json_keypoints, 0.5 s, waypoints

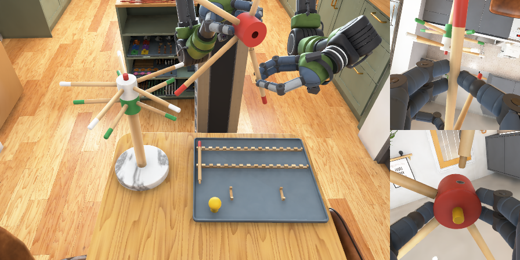R 621 -136 1488, 96 25 6, -26 96 12, 42, tips 0 -29 144, 12 30 146, -12 31 147. L 630 -75 1355, -23 -92 -33, 97 -20 -14, 5, tips 0 10 143, 12 -12 146, -12 -12 146. Base. Camera 1198 -315 1762, -71 10 -69, 14 99 0
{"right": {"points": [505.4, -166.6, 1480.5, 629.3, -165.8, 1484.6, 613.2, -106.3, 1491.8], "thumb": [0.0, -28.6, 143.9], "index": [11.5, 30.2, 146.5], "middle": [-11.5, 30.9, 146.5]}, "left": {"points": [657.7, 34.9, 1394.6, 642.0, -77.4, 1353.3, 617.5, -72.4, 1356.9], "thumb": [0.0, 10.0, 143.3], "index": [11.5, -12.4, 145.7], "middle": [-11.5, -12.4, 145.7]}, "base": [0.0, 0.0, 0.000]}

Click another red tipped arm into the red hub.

{"right": {"points": [505.5, -166.4, 1480.5, 627.5, -158.7, 1485.6, 615.1, -113.2, 1491.2], "thumb": [0.0, 2.3, 131.9], "index": [11.5, 5.4, 139.3], "middle": [-11.5, 5.0, 138.5]}, "left": {"points": [658.5, 32.2, 1400.9, 640.5, -80.0, 1361.2, 621.1, -76.1, 1363.9], "thumb": [0.0, -13.3, 129.4], "index": [11.5, 10.8, 134.3], "middle": [-11.5, 10.8, 134.3]}, "base": [0.0, 0.2, 0.000]}
